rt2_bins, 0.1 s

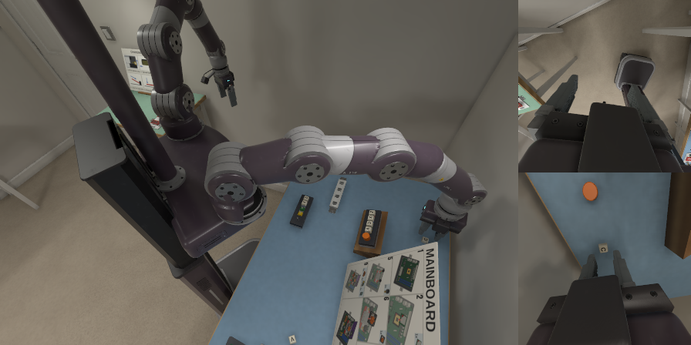R 528 -470 46, 1 1 -100, -41 91 0, 32. L 328 426 207, 0 0 -100, 0 -100 0, 94. Base. Camera -35 -540 805, 28 61 -74, 83 -54 -13

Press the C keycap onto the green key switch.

0 127 127 122 126 128 128 168 128 128 128 128 128 128 0 128 128 128
